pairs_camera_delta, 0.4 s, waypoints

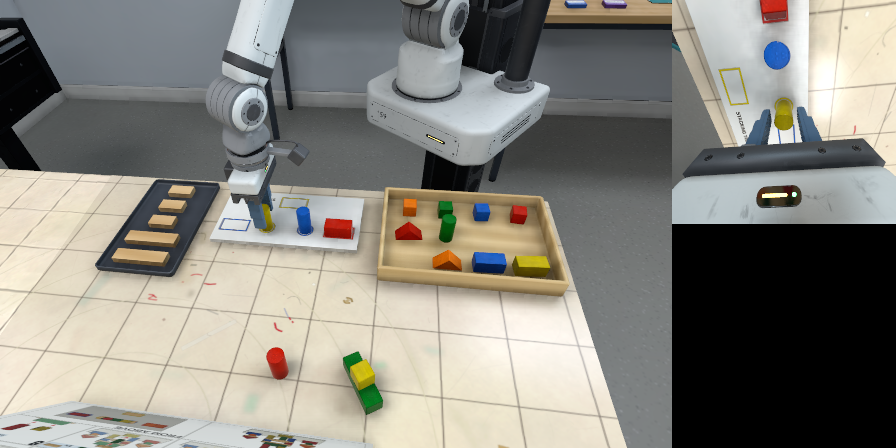R -135 -20 760, 5 70 71, -15 71 -69, 37. Base. Camera 566, -4 -71 -71

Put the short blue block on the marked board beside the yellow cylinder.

position x=-1 y=-15 z=-15 | base forward=+0 left=+0 turn_left=+0.0
